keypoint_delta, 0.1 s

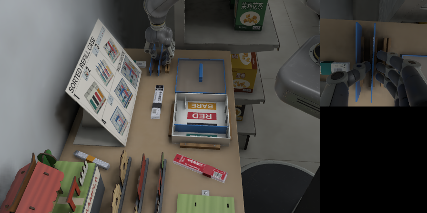R -35 851 1153, 2 99 17, 99 0 -11, 12, tips 0 -18 176, 30 16 178, 0 16 178, -30 17 178. Base. Camera 894, -3 71 70, 100 4 0

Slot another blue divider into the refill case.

R500500500507500499493500501t500504500i500495500m500495500r500495500
